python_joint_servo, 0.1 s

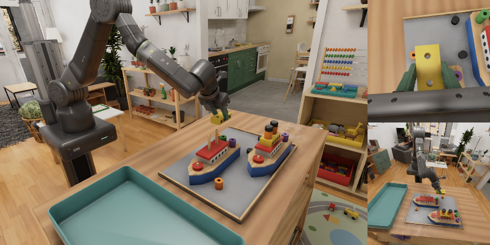R joints -19 53 73 -140 -49 85, 616 363 946, 1 52 -85, 100 -2 0, 43. Torso joints 479. Base. Camera 1042 -306 1271, -63 66 -41, 74 67 -6
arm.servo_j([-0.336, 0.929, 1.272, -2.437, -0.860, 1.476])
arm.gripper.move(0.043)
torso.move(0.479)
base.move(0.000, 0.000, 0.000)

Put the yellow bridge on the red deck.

arm.servo_j([-0.253, 0.898, 1.248, -2.473, -0.954, 1.442])
arm.gripper.move(0.033)
